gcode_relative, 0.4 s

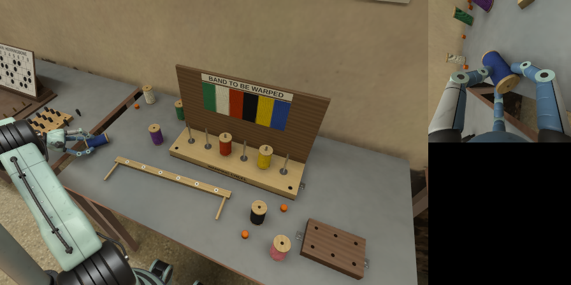R 337 475 34, 67 -53 -51, -40 31 -86, 42, tips 0 -22 148, 29 14 147, -29 14 147. Base. Camera -34 -297 753, 59 31 -75, 42 -90 -4

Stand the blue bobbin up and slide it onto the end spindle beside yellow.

G91 G1 X0.0 Y0.0 Z0.0 A0.0 B0.0 C0.0 S61.5
M100 (thumb) 0.0 -19.4 -0.5
M100 (index) 10.2 6.3 0.0
M100 (middle) -10.2 6.3 0.0
